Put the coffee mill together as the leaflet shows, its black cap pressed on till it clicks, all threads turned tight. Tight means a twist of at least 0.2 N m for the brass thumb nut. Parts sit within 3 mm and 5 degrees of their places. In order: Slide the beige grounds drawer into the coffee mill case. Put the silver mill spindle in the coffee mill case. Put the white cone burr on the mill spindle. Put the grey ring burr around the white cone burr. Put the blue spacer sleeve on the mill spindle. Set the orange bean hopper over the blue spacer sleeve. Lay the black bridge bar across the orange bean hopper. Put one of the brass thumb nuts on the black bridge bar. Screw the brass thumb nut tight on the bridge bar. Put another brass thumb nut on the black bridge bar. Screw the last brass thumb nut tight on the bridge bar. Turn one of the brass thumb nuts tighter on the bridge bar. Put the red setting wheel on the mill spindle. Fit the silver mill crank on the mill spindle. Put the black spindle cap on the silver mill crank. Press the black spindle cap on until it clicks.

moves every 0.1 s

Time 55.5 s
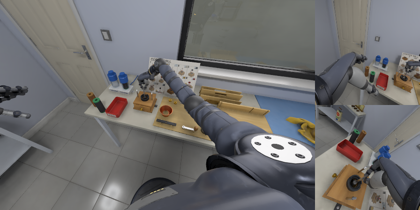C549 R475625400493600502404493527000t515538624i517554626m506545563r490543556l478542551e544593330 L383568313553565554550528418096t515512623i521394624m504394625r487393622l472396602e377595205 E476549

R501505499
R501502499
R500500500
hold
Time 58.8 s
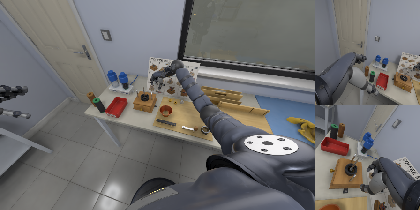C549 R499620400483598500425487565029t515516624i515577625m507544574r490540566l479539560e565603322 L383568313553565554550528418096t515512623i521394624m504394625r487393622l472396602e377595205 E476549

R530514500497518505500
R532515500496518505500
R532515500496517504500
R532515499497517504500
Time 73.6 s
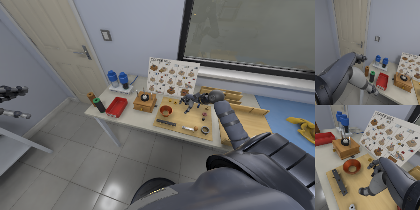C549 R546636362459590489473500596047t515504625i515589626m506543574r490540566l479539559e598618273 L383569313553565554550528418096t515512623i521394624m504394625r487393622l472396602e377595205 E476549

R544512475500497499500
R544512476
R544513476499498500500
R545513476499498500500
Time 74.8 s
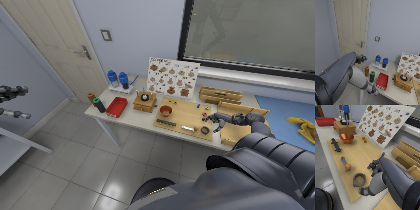C549 R587651338460590485466500594047t515504625i515589626m506543574r490540566l479539559e606612245 L383569313553565554550528418096t515512623i521394624m504394625r487393622l472396602e377595205 E476549

hold
hold
hold
R496507499
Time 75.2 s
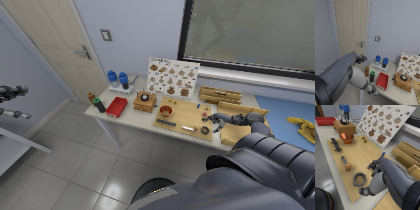C549 R587652338460591485466500594047t515504625i515589626m506543574r490540566l479539559e606612245 L383569313553565554550528418096t515512623i521394624m504394625r487393622l472396602e377595205 E476549

R493514498
R492515498
R493513498t500502500i500498500
R494512498
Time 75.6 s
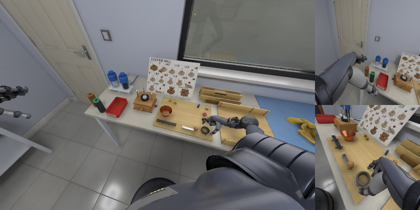C549 R584658337460590485466500594045t515505625i515588626m506543574r490540566l479539559e603614244 L383569313553565554550528418096t515512623i521394624m504394625r487393622l472396602e377595205 E476549

R495511498t500507500i500493500m500500498r500500498l500500498
R497509498t500499500i500501500m500500501r500499500l501500500
R498506499t500505500i500495500m500500499r500500499
Rt500499500i500502500m500500501r500500501l500500501
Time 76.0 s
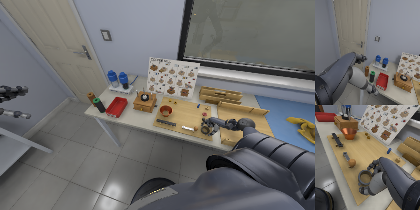C549 R582662336460590485466500594040t515508625i515584626m506543573r490540565l479539559e602615243 L383569313553565554550528418096t515512623i521394624m504394625r487393622l472396602e377595205 E476549

R500501500
Rt500501500i500497500
Rt500503500i500497500
hold
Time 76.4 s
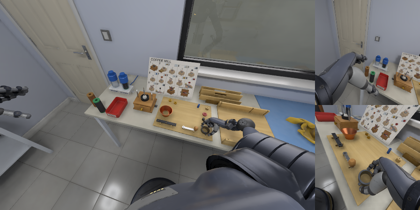C549 R582662336460591485466500594037t515511625i515582626m506543574r490540566l478539559e601616243 L383569313553565554550528418096t515512623i521394624m504394625r487393622l472396602e377595205 E476549

Rt500503500i500496500
Rt500503500
Ri500496500
Rt500503500i500501500
Rt500503500
Ri500494499
Rt501508499i501488499m500500497r500500497l501500498
Rt501513498i501483498
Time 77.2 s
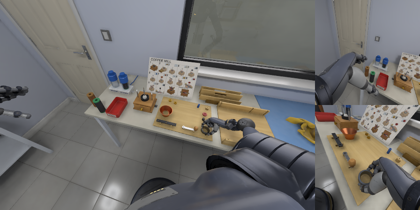C549 R582662336460591485466500594032t515514625i515578625m506543573r490540565l479539559e601616243 L383569313553565554550528418096t515512623i521394624m504394625r487393622l472396602e377595205 E476549

Rt501514498i501486498m500500497r500500497l501500497
Rt501517497i501485497m500500497r500500497
Rm500500497r500500497l501500498
Rm500500497r500500497l500500498
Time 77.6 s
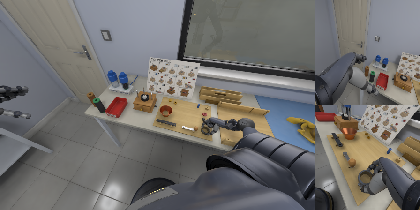C549 R582662336460591485466500594031t515514624i515577625m506543569r490540561l479539556e601615243 L383569313553565554550528418096t515512623i521394624m504394625r487393622l472396602e377595205 E476549

Rt501515498m500500497r500500497l500500498
hold
R500497500m500500497r500501497l500501498
R499488500
R499477500
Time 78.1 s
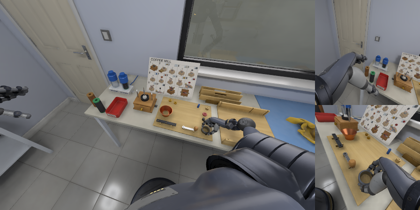C549 R582660336460591486466500594031t515514624i515577625m506543565r490541558l479540553e602615243 L383569313553565554550528418096t515512623i521394624m504394625r487393622l472396602e377595205 E476549

R496466502t500515498m500501498r499501499l500501498e506496501
R492458505500501500500
R487453507500502500500
R485451509m500501499r500502499l500501499
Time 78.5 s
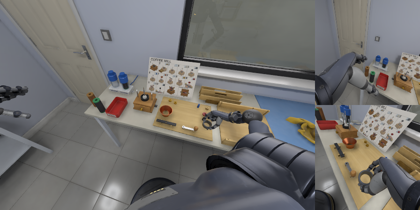C549 R579642338460591486467500594031t514514624i515577625m506544563r490541557l478541551e605612245 L383568313553565554550528418096t515512623i521394624m504394625r487393622l472396602e377595205 E476549

R484451510500502500500
R482452511
R476456514500502500500
R470461518500502500500
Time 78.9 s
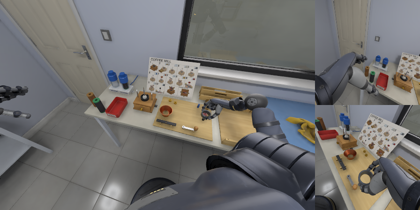C549 R570622343460591487470500595032t514514624i515577625m506545562r490543556l478542550e611608254 L383568313553565554550528418096t515512623i521394624m504394625r487393622l472396602e376595205 E476549

R464469521500502501500
R460478524500502501500
R457487526500502501500
R456494527500502500500
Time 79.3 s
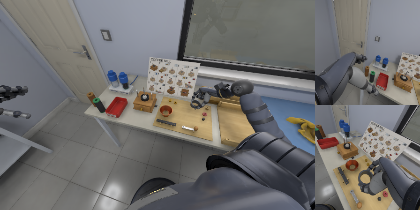C549 R553612353460591488472500596032t514514624i515577625m506545562r490543556l478542550e614603272 L383568313553565554550528418096t515512623i521394624m504394625r487393622l472396602e377595205 E476549

R455498527501502500500
R454499527501502501500
R454499527500502501500e479500543
R454499527500502500500e470506543
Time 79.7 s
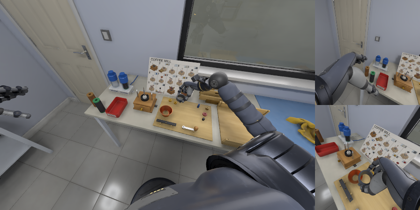C549 R534611365459591489475501597032t514514624i515577625m506545562r490543556l478542550e609600292 L383568313553565554550528418096t515512623i521394624m504394625r487393622l472396602e377595205 E476549

R454500528501502500500
R454500528501502501500
R453500527501502501500
R453500527500502500500
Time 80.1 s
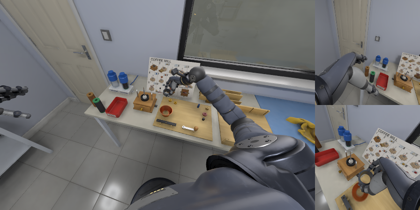C549 R514611377459591491478500598032t514514624i515577625m506545562r490543556l478542550e592603308 L383568313553565554550528418096t515512623i521394624m504394625r487393622l472396602e377595205 E476549

R453500527500502500500
R453500527501502501500
R453500526501502501500
R453500526501502500500
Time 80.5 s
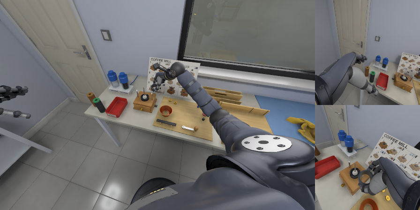C549 R494611389458591492481500598032t514514624i515577625m506545562r490543556l478542550e572604319 L383568313553565554550528418096t515512623i521394624m504394625r487393622l472396602e377595205 E476549

R454503526501502500500
R457508524
R471517516500501500500
R485524507
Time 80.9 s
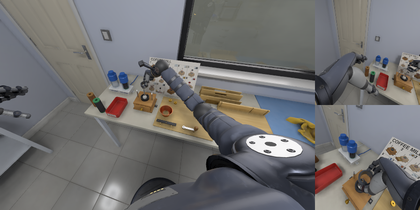C549 R477615399459591493483500599032t514514624i515577625m506545562r490543556l478542550e555601325 L383569313553565554550528418096t515512623i521394624m504394625r487393622l472396602e377595204 E476549

R495528502
R499529500
R501529500
R500529499
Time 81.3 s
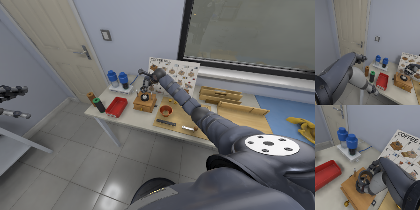C549 R476628400459591493484500599032t514514624i515577625m506545562r490543556l478542550e553605322 L383568313553565554550528418096t515512623i521394624m504394625r487393622l472396602e377595205 E476549

R499526499
R500523499
R500515500
R501507500
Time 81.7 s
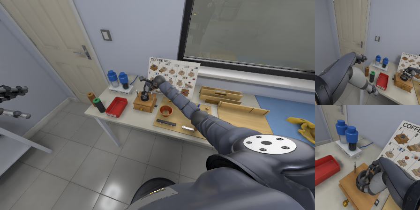C549 R476638400458591493484500599032t514514624i515577625m506545562r490543556l478542550e553608320 L383568313553565554550528418096t515512623i521394624m504394625r487393622l472396602e377595205 E476549

R500501500
hold
hold
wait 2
R501502499500499500500
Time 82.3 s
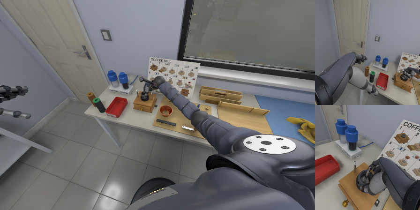C549 R476638400458591493483500599032t514514624i515577625m506545562r490543556l478542550e553608319 L383568313553565554550528418096t515512623i521394624m504394625r487393622l472396602e377595205 E476549

R501504499500498500500
R501505500
R500504500
R500503499
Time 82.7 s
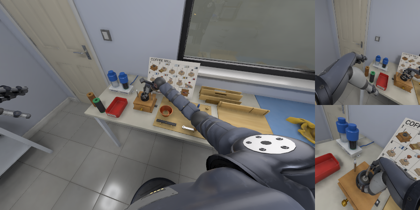C549 R476640400459591492482500598032t514514624i515577625m506545562r490543556l478542550e553608319 L383568313553565554550528418096t515512623i521394624m504394625r487393622l472396602e377595205 E476549

R500503500
R500502500
R500502500
R500503500
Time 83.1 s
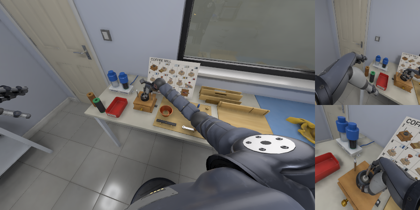C549 R476642400459591492482500598032t514514624i515577625m506545562r490543556l478542550e553609319 L383568313553565554550528418096t515512623i521394624m504394625r487393622l472396602e377595205 E476549

R500503500
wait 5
R501500500t500508499i501492499
Rt500499500i500499500
Rt500498500i500501500
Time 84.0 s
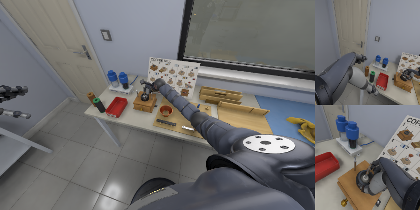C549 R476643400459591492482500598033t514513624i515578625m506545562r490543556l478542550e553609319 L383568313553565554550528418096t515512623i521394624m504394625r487393622l472396602e377595205 E476549

R500500499t500498500i500503500
Rt500497500i500504500
Rt500495500i500506500m500499503r500499502l500499501
R500500500t500496500m500499506r500497504l501498505
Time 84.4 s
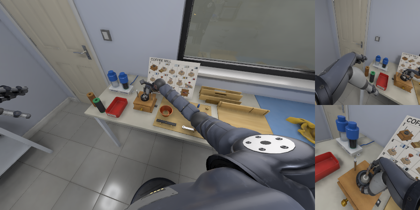C549 R476643400459591493482500598039t514510624i514582625m506545563r490543556l478542551e553609319 L383568313553565554550528418096t515512623i521394624m504394625r487393622l472396602e377595205 E476549

Rt501498500r500499505l500499504
Rt501500500m500500506r500499503l501498506
Rm500500506r500500502
Rr500500502l501499504
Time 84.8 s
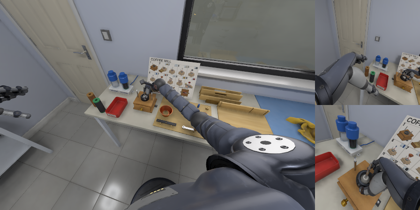C549 R476643400459591492482500598041t515508624i514585625m506544571r490541561l478539557e553609319 L383568313553565554550528418096t515512623i521394624m504394625r487393622l472396602e377595205 E476549

Rm500500503r500500502
Rr500500502
Rr500500502l500500501
Rr500500502
Rm500500501r500500502
hold
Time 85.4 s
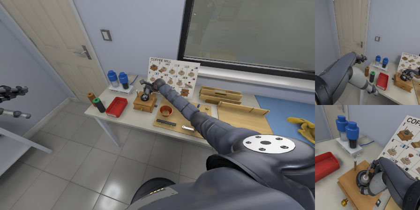C549 R476643400459591492482500598041t515508624i514585625m506544574r490541565l478539559e553609319 L383568313553565554550528418096t515512623i521394624m504394625r487393622l472396602e377595205 E476549

R500491500r500499501
R500476500
R501465500
R500463499
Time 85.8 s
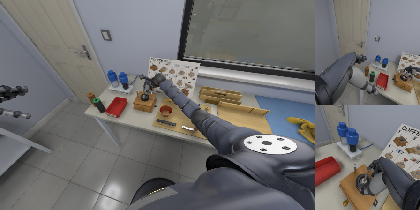C549 R476632400459591493482500598041t515508624i514585625m506544574r490540566l478539559e553607320 L383568313553565554550528418096t515512623i521394624m504394625r487393622l472396602e377595205 E476549

R503464499t500508500i501491500
R508465499t500512500i501488500
R521477497500503501500t500511500i500488500e519496502
R538494495500507502500t500509500i500495500
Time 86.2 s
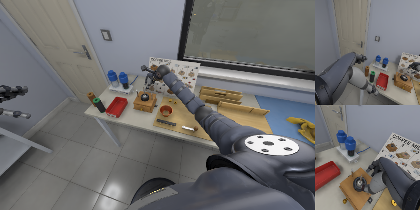C549 R483620399458590494485499599025t515519624i515573625m506544574r490540566l478539559e558604323 L383568313553565554550528418096t515512623i521394624m504394625r487393622l472396602e377595205 E476549

R549508493500509502500t500502500i500496500
R552513492500509502500t500502500
R551514492500508502500t500499500i500498500
R550513493500508502500t500506499i500494499m500500499r500500499l501500499
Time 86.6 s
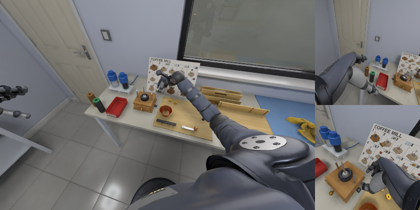C549 R505625396454589501499499600021t515521624i515571625m506544574r490540566l478539559e575609314 L383568313553565554550528418096t515512623i521394624m504394625r487393622l472396602e376595205 E476549

R550513493500509501500t500502500i500498500m500499500r500500501l501500500
R550514493500509501500t501507499i501493499m500500498r500500499l500500499
R551514492500509502500t500499500i500502500m500500501r500500501l500500501
R551513492500509502500
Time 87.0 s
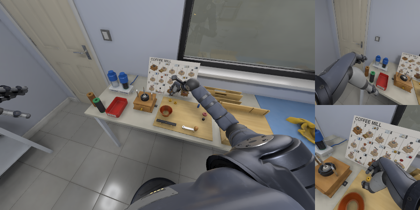C549 R527631393453588507513499599015t515525624i516567625m506544574r490540566l479539559e590610302 L383568313553565554550528418096t515512623i521394624m504394625r487393622l472396602e377595205 E476549

R550513493500509502500m500500501
R549513493500509502500
R550514493500509501500e527493473
R550514493501509501500
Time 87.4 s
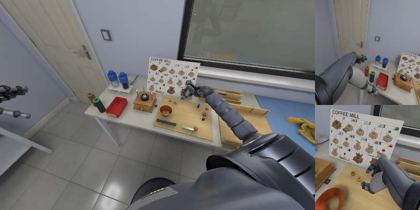C549 R549636390452586514526499596018t515523624i516570625m506544574r490540566l479539560e603608290 L383568313553565554550528418096t515512623i521394624m504394625r487393622l472396602e377595205 E476549

R550513492501509501500
R550513492500509502500
R550513493500509502500
R550514493500509501500
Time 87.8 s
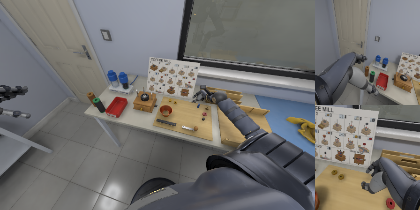C549 R571642387452585522539499592018t515523624i516570625m506544574r490540566l479539560e610606279 L383568313553565554550528418096t515512623i521394624m504394625r487393622l472396602e377595205 E476549

R550514492500509501500
R550514492500509502500
R539514495500507501500
R519515500500504501500
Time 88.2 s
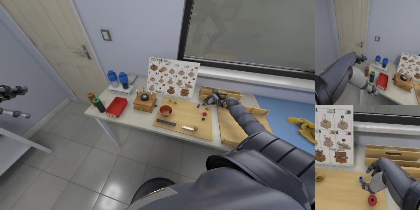C549 R589648385453584527549500587018t515523624i516570625m506544574r490540566l479539560e613605271 L383568313553565554550528418096t515512623i521394624m504394625r487393622l472396602e376595205 E476549

R505513502500502500500
R500509502
R500504501
hold
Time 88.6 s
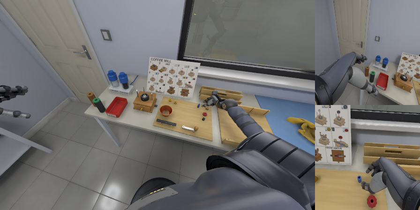C549 R590651385453584528550500586018t515523624i516570625m506544574r490540566l479539560e612606271 L383568313553565554550528418096t515512623i521394624m504394625r487393622l472396602e377595205 E476549

hold
hold
hold
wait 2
R495506502
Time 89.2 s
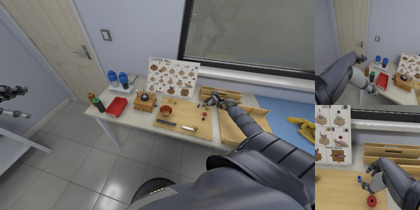C549 R590652386453584528550500586018t515523624i516570625m506544574r490540566l479539560e612606271 L383568313553565554550528418096t515512623i521394624m504394625r487393622l472396602e377595205 E476549

R491513504
R491514505
R493513505500501500500t500503500i499498500
R494511504i500499500r500500499l500500499
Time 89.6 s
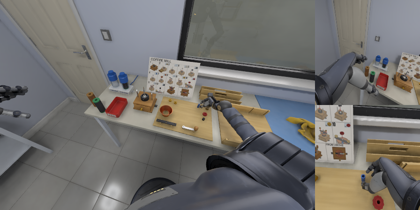C549 R586658388453584528551500586017t515524624i515569625m506544574r490540566l479539560e608610273 L383568313553565554550528418096t515512623i521394624m504394625r487393622l472396602e377595205 E476549

R494510503t501507499i501494499m500500498r500500498l500500498
R495508502t500500501i500500501m499500500r500500499l500500499
R497506502t500504499i500496499m500500499
Rt499498501i499501501m500500501r500500501l500500501
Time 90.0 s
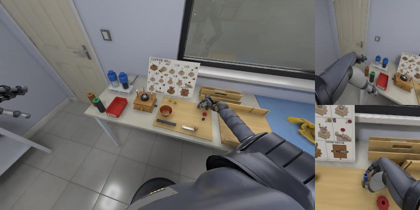C549 R584661389453584528551500586012t515528624i516567625m506543573r490540565l478539559e605612275 L383568313553565554550528418096t515512623i521394624m504394625r487393622l472396602e377595205 E476549

Rt500499500
Rt500502501i500498501
Rt500504500i500495500
Rt500505500i500494500
Rt500505500i500494500
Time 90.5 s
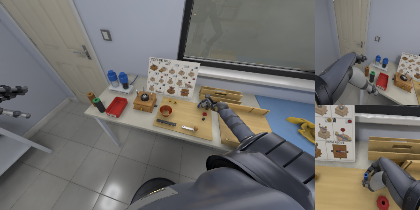C549 R584661389453584528551500586008t515530624i515563626m506543574r490540566l478539559e605612275 L383568313553565554550528418096t515512623i521394624m504394625r487393622l472396602e377595205 E476549

Rt500504500i501494500
Rt500504500i501493500
Rt500502499i500496499
Rt501507498i501493497m500500499r500500499l501500499
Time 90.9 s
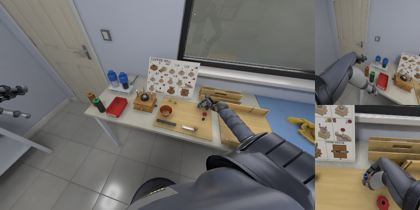C549 R584661389453584528551500586004t515533625i516559627m506544574r490540566l478539559e605612275 L383568313553565554550528418096t515512623i521394624m504394625r487393622l472396602e377595205 E476549

Rt501512496i502489495m500500497r500500497l501500497
Rt501514495i502488495
Ri502488496m500500497r500500497
Rm500500497r500500497l501501497
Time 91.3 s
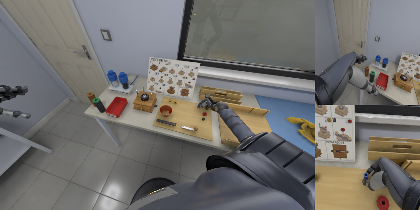C549 R584661389453584528551500586002t515534624i516558625m506544571r490540563l479539557e605612275 L383568313553565554550528418096t515512623i521394624m504394625r487393622l472396602e377595205 E476549

Rt502512496m500500497
Rm500500497r500500497
Rt502511497m500500497r500500497l500500498
hold
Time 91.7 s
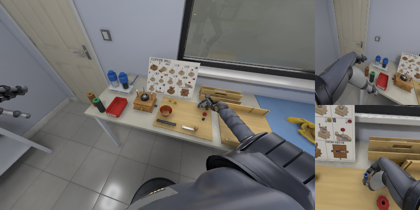C549 R584661389453584528551500586002t515534624i516559626m506544568r490540560l479540554e605612275 L383568313553565554550528418096t515512623i521394624m504394625r487393622l472396602e377595205 E476549

Rm500500497r500501498l500500498
R500498500
R499489500t502512496m500500497r499501499l500501499
R496479500500499500500
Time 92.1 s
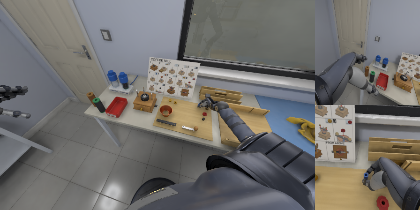C549 R584659389453584528551500586002t515534624i516558625m506544565r490541558l479540552e606611274 L383568313553565554550528418096t515512623i521394624m504394625r487393622l472396602e377595205 E476549

R483475502500496500500m500501498r499501499l500501499
R469476504500493500500e503493510
R458478505500491500500
R453480506500490500500r500501499l500501499
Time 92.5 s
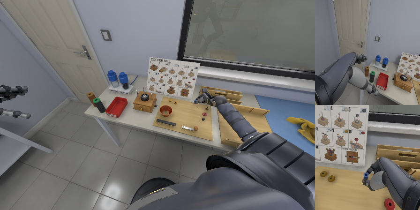C549 R572649390451584524543500590002t515534624i516558625m507545563r490541557l478541551e607609278 L383568313553565554550528418096t515512623i521394624m504394625r487393622l472396602e377595205 E476549

R451480506500490500500
R451480506500490500500
R452481506500490500500
R452481506500489501500
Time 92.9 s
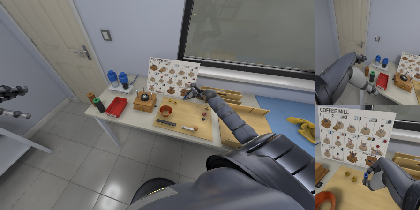C549 R551640392448584516529500596002t515534624i516558625m507545563r490542556l478542551e602610288 L383568313553565554550528418096t515512623i521394624m504394625r487393622l472396602e377595205 E476549

R451481506500489501500
R451480506500490500500
R452480506500490500500
R452481506500490500500
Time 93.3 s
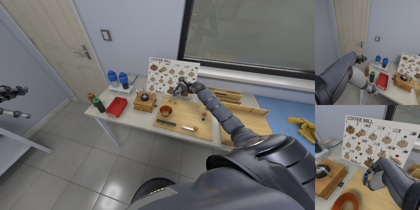C549 R529632395446584507513500599002t515534624i516558625m507545563r490542556l478542551e593610299 L383568313553565554550528418096t515512623i521394624m504394625r487393622l472396602e377595205 E476549

R452481505500490500500t503512497r500501500
R451481505500490500500
R451481506500490501500
R451480506500490501500
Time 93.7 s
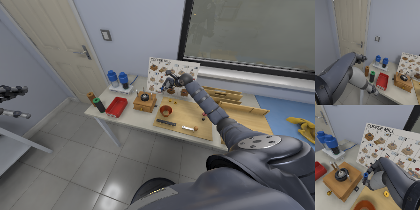C549 R507624397446584499498500600003t516534624i516558625m507545563r490543556l478542550e580609311 L383568313553565554550528418096t515512623i521394624m504394625r487393622l472396602e377595205 E476549

R452480506500490500500
R452480506501490500500
R451481506501490500500
R454483505500490500500
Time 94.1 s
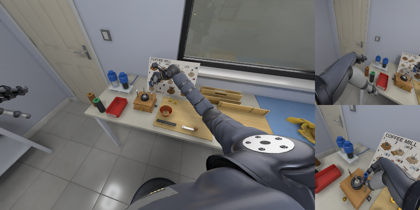C549 R486615399446584491482500598003t516534624i516558625m507545563r490543556l478542550e564604321 L383568313553565554550528418096t515512623i521394624m504394625r487393622l472396602e377595205 E476549

R468492504500493500500
R484502502500496500500
R494505501
R497503500
